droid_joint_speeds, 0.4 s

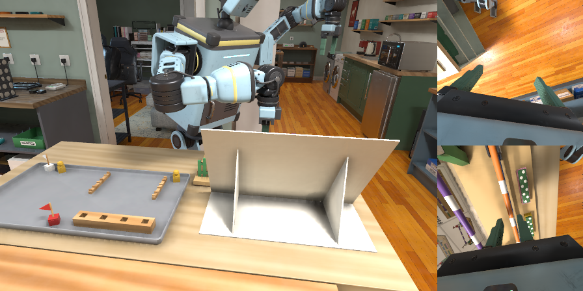R joints 95 47 -77 112 83 -97 29, 447 -216 989, 0 0 -100, -56 83 0, 29. L joints 19 119 19 109 124 -97 26, 347 430 1230, 0 0 -100, 0 100 0, 110. Torso joints 472. Base. Camera 918 -953 1339, -62 68 -40, 73 68 1

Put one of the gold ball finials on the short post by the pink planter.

[0.16, 0.50, 0.20, 0.36, 0.34, -0.18, 0.52, 0.68, -0.01, 0.00, 0.00, 0.00, 0.00, 0.01, 0.00, 0.00, 0.002, 0.000, 0.000, 0.000]
